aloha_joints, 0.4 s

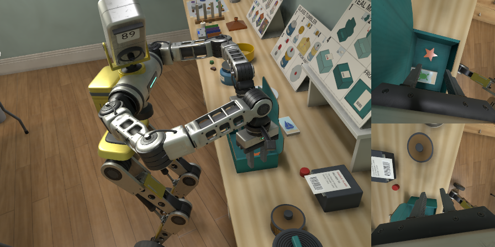R joints 104 46 -90 76 -83 103 -98, 516 -297 196, 0 0 -100, -78 -62 0, 34. L joints 93 10 -85 81 -88 81 -2, 473 -62 130, 8 -25 -97, -96 -29 0, 56. Torso joints 331. Base. Camera 548 -980 889, -26 75 -61, 97 22 -14
[1.620, 0.174, -1.481, 1.417, -1.535, 1.414, -0.026, 0.51, 1.817, 0.804, -1.562, 1.323, -1.450, 1.793, -1.706, 0.31, 0.331, 0.000, 0.000, 0.000]

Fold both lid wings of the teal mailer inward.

[1.608, 0.577, -1.379, 1.804, -1.478, 1.383, -0.033, 0.39, 1.823, 0.772, -1.541, 1.406, -1.409, 1.796, -1.477, 0.31, 0.331, 0.000, 0.000, 0.000]
